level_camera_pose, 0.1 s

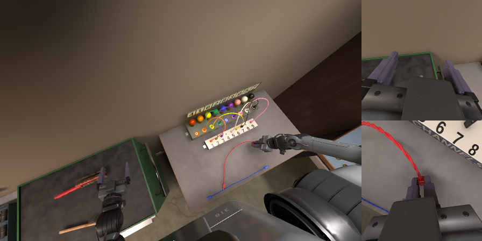R 515 895 173, -28 95 13, 41 -1 91, 13. L -304 638 13, -27 40 87, 96 18 22, 94. Base. Head -25 68. Camera 988, 0 93 37, 100 0 0
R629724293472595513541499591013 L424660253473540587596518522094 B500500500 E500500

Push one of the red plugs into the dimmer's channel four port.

R619724296463591522550500586000 L424659253 E501500
